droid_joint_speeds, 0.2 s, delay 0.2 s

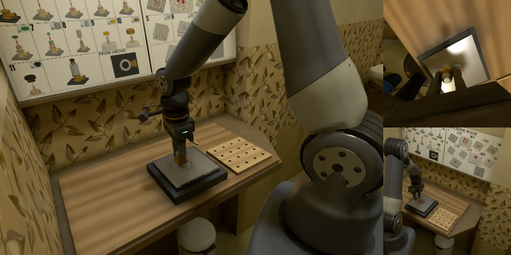R joints 10 32 105 0 43 -63, 429 -62 107, -1 0 -100, 80 -60 -1, 29. Torso joints 520. Base. Camera 109 390 492, 46 -75 -47, -87 -50 -5

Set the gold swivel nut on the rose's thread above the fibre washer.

[0.08, 0.04, -0.07, -0.05, 0.03, -0.21, 1.00, 0.000, 0.000, 0.000, 0.00]
